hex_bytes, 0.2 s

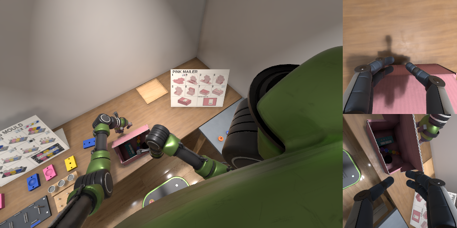R -107 749 250, -32 81 48, -23 -56 79, 25, tips 0 -21 145, 12 20 146, -12 21 146. L -315 916 406, -8 98 16, 91 1 41, 24, tips 0 21 146, 12 -20 146, -12 -21 147. Base. Camera 1022, 0 87 49, 100 0 0

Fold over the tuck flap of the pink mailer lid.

9B58D87F763A7DB6CBCD88008008008008008008008008007FF808805800800800CEB800800800800800800800800800800800800
